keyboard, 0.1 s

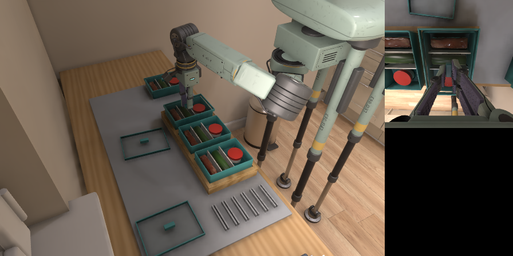R -17 613 807, 3 100 -2, -43 3 90, 11. Base. Camera 715, 0 67 74, 100 0 0

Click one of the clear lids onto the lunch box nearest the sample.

> j1 x5
